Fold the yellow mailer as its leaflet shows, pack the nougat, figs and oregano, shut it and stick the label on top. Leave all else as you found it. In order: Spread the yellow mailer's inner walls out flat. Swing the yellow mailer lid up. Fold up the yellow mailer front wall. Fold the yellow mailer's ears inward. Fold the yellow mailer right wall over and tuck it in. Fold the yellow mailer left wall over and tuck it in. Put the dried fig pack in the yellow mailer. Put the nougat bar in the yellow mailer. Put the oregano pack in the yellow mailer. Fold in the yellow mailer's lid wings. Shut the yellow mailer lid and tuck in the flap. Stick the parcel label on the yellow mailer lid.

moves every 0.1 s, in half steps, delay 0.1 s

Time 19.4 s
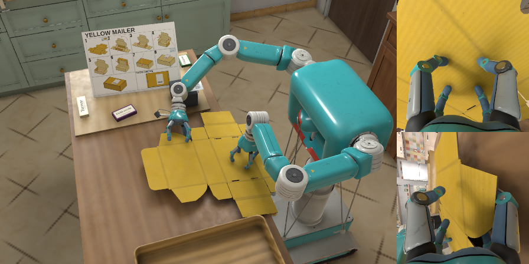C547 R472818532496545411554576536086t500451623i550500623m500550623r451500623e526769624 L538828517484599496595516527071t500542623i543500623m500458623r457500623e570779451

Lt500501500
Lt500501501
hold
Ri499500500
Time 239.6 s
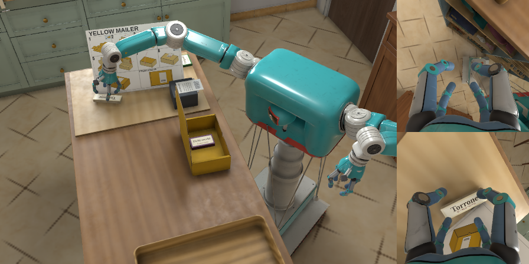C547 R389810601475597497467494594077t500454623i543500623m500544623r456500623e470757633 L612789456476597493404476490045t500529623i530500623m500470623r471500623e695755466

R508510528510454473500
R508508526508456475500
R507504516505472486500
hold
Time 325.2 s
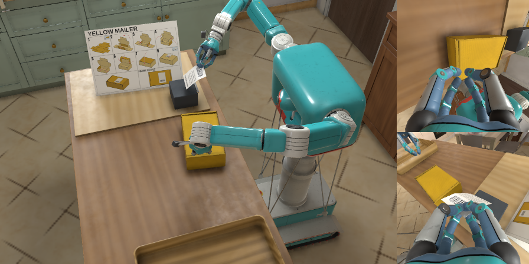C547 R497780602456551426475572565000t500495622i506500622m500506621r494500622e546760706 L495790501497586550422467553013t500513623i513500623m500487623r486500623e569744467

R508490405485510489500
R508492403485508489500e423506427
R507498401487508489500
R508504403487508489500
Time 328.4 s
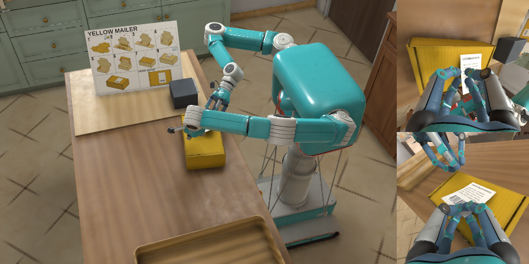C547 R507802549455546424481578559000t500495622i506500622m500506621r494500622e512777660 L489796527497586551414471543013t500513623i513500623m500487623r486500623e561745479

R508512499511496507500
R508512499509496507500
hold
R502498502502500502500
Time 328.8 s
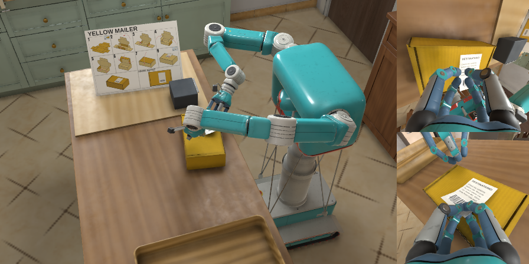C547 R508805549454549426475573564000t500495622i506500622m500506621r494500622e512777659 L489796526497586551415471543013t500513623i513500623m500487623r486500623e561745479

hold
hold
R502498500 L501506514488504501500t500504500i505500500m500496500r496500500
L498514526476510500500t500507500i508500500m500493500r493500500
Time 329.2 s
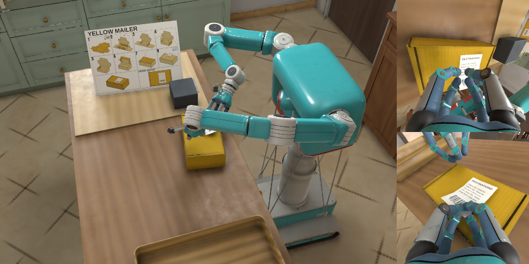C547 R508805549454549426475573564000t500495622i506500622m500506621r494500622e512776659 L490796526497586551415471543013t500513623i513500623m500487623r486500623e561745479

L498516534472512500500i507500500
L498518532474510500500
L498518530474510500500
L498516532474510500500
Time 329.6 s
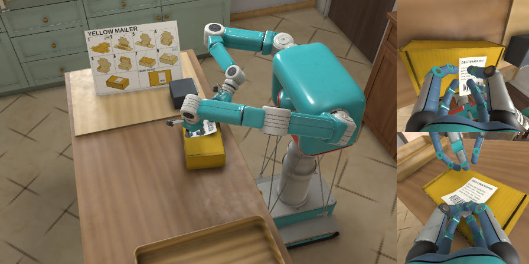C547 R508805549454549426475573564000t500495622i506500622m500506621r494500622e512776659 L489800532501594534418481554026t500520623i520500623m500480623r480500623e557744490

L500514530474508498500
L500512528474504498500
L502510528474502498500
Rm500476482r529499475 L502510528476500498500
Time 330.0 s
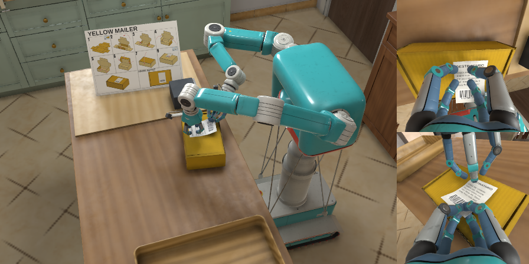C547 R508805549454549426475573564000t500495622i506500622m500506621r494500622e512776659 L488804539504599512421496562027t500520623i521500623m500480623r479500623e553745507

L501512518484500499500
L503516508490500499500
L504518502
L504516502
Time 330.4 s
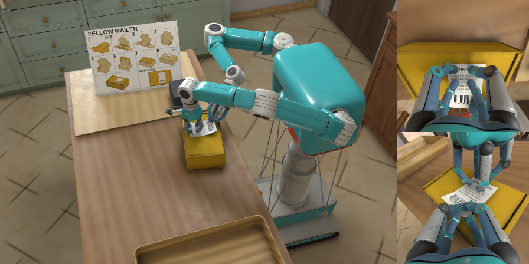C547 R508805549454549426475573564000t500495622i506500622m500506622r494500622e512776659 L489808542505600500422504562027t500520623i521500623m500480623r479500623e552748512

hold
L502506502
Lt500501501
hold
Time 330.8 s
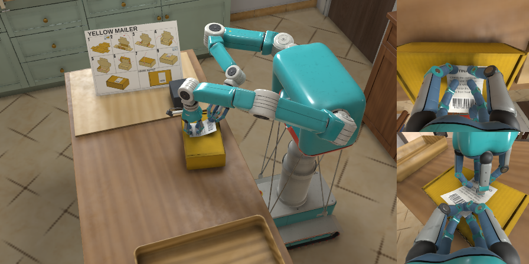C547 R508805549454549426475573564000t500495622i506500622m500506622r494500622e512776659 L488809542504600500421503562026t500519623i520500623m500480623r479500623e552747512

hold
R502496500t500510493i485500490m500487492r517499489 Lt500502501
R502494500t500501500i499500500m500499500r501500500 Li501500501
Rt500499500i501500500m500501500r499500500 Lt500503501
R502494500t500498500i502500500m500502500r497500500
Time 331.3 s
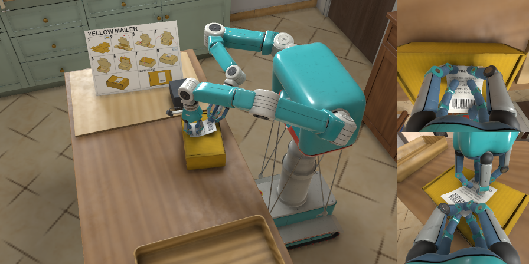C547 R508805550454549426475573564001t500494623i509500623m500508622r492500623e512776659 L488809542504600500421503562026t500519623i520500623m500480623r479500623e552747512

R502494498t500497499i503500499m500503499r497500499
R502492498t500491500i507500500m500508500r491500500 Lt500503502
R504492500t500480500i516500500m500516501r480500500 Lt500504502i502500501
Rt500480501i518500501m500519502r473500500
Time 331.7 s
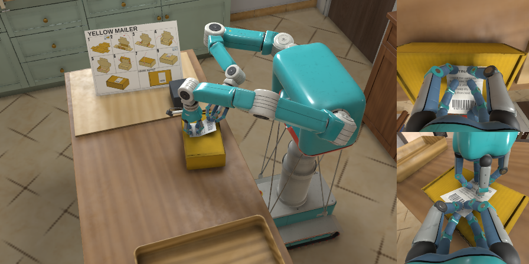C547 R508804549453549427475572564018t500484622i515500623m500515622r486500622e512776659 L489809542505600500421503562026t500519623i520500623m500480623r480500623e552747512

R506492502m500514501r474500499
Rm500508500r479500498 Lt500505502
R504492502m500504500r486500499 Li502500501
R500494502r493500499
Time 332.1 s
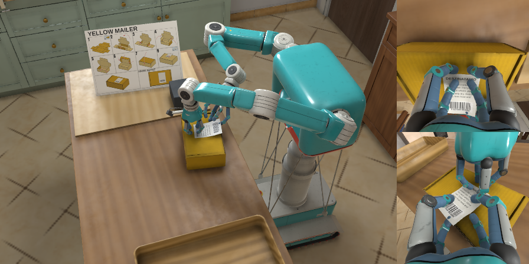C547 R509804549454549426475573564045t500470623i528500623m500528623r462500621e512775659 L489809542505600500421503562026t500520623i520500623m500480623r480500623e552747512

R500494502r499500500
R502494504r503500501 Lt500505502i503500501
R507494512r506500502
R511496519r507500502 Lt500506502
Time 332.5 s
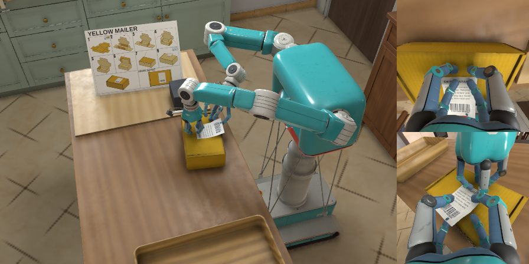C547 R509802551454549426475573564046t500470623i529500623m500529623r460500622e513775660 L489809542505600500421503562026t500520623i520500623m500480623r480500623e552747512

R516496525r508500501
R518492529r508500501
R512476537r507500500e512476537 Le498504500
R507462544r505500500e519460551 Lt500506502
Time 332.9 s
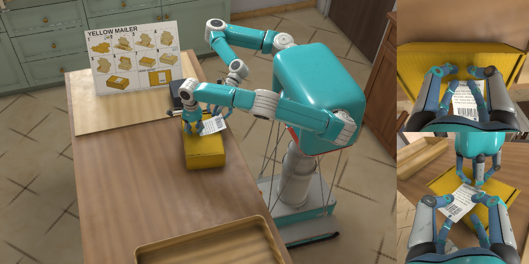C547 R512800557454549426475573564046t500470623i529500623m500529623r469500623e514772666 L489809542505600500421503562027t500520623i520500623m500480623r480500623e552747512

R505456550500500498500r504500500e526462556
R504456558502502494500e534460562 Lt500507502i503500502
R497464572505512482500r501500500
R489474583508520471500
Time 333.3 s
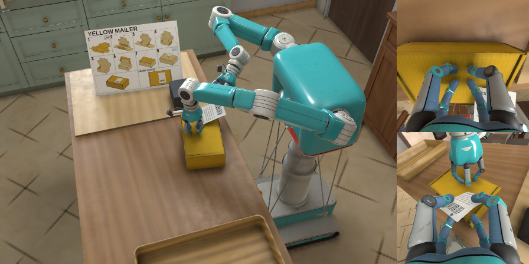C547 R513792569454552428479573565046t500470623i529500623m500529623r473500623e519765676 L489809542505600500421503562027t500521623i520500623m500480623r480500623e552747512

R486478589510524467500r499500500
R488478591512526467500
R488478591512526469500r498500500 Lt500505502
R488480589512528469500
